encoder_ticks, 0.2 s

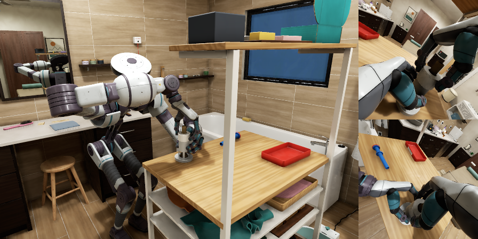R joints 150 48 -97 120 88 -77 54, 653 -96 132, -18 -8 -98, 93 31 -19, 52, tips 22 21 153, 30 92 155, 6 94 155. L joints 64 18 -27 130 40 -69 78, 656 -100 66, 1 -91 -41, -100 -1 0, 44, tips 23 -21 153, 30 -85 155, 6 -87 154. Torso joints 282. Camera 1319 -942 519, -61 74 -28, 77 63 -2
3760,2590,944,3410,3051,1173,2667,52,22,21,153,30,92,155,6,94,155,2774,2254,1741,3526,2498,1267,2941,44,23,-21,153,30,-85,155,6,-87,154,282

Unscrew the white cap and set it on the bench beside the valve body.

3713,2609,990,3377,3137,1230,2352,38,23,46,148,30,75,151,6,84,152,2773,2254,1741,3526,2499,1270,2939,29,23,-49,147,29,-66,150,6,-79,152,282
